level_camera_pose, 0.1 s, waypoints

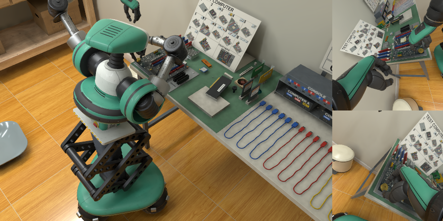R -167 1066 1377, 1 100 -1, 76 0 65, 12, tips 14 29 124, 15 67 126, 7 44 63, -10 42 56, -22 41 51. L -199 939 1565, 1 100 1, -94 1 34, 13, tips 15 -33 125, 24 -61 126, 7 -61 126, -10 -41 66, -21 -39 59. Base. Camera 1964, -1 74 67, 100 1 0
R458767594501600499576500565012t500500500i500500500m500500500r500500500l500500500 L450735641501600501406501534013t500500500i500500500m500500500r500500500l500500500 B500500500

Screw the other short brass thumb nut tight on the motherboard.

R459766594501600499520501598019t501495500i500503499m500500506r500499506l501498507 L450735641501600501406501533014m500501500
